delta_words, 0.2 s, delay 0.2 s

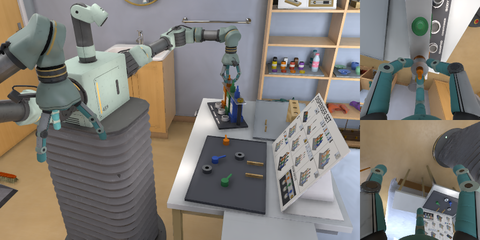R -278 362 601, 0 100 0, 38 0 93, 142, tips 0 -82 147, 71 41 147, -71 41 147. L 255 561 1509, 0 100 0, -81 0 -58, 34, tips 0 24 146, 21 -13 146, -23 -13 146. Base. Camera 1537, -1 47 88, 100 2 0

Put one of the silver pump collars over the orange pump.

R right 0t500500500 L down 1 cw 5 open 6t500503500i503499500m499498500 B500500500
